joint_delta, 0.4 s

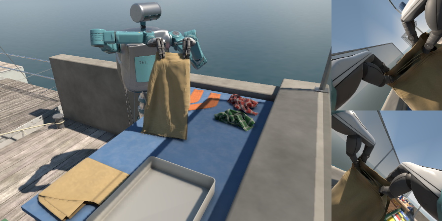R joints 118 25 -97 109 25 -85 94, 606 -66 451, 72 -4 -69, 69 -5 72, 2, tips 18 34 125, 21 51 126, 4 50 127. L joints 71 13 -31 92 30 -58 15, 665 39 449, 63 -35 -70, -61 34 -72, 0, tips 16 -36 125, 22 -51 126, 3 -48 124. Torso joints 324. Base. Camera 1732 -482 752, -83 31 -46, 37 93 -3

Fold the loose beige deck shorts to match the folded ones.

R533590529475526714403498t502537482i497473485m501485491 L599492416514354407689500t504461480i496527486m502510494 B500500500
